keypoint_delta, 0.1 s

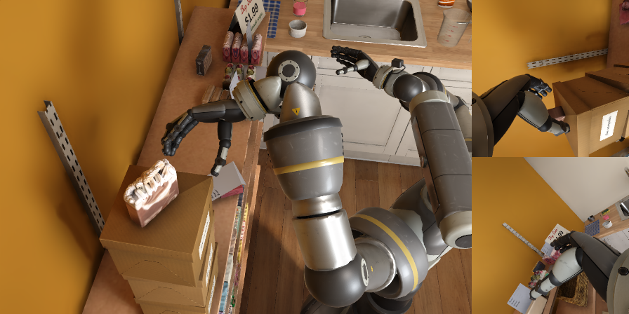R 278 794 989, -100 1 2, 2 1 100, 81, tips 13 -10 103, 18 89 104, 3 90 105, -11 90 102, -24 88 86. L -69 557 449, -39 60 -70, 88 3 -47, 69, tips 16 0 104, 18 -81 105, 3 -81 105, -10 -78 102, -23 -78 91. Camera 971, 0 78 63, 100 0 0

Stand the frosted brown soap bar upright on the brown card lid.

R500500500 L524490532496501503504502499t500500500i500500500m500500500r500500500l500499500
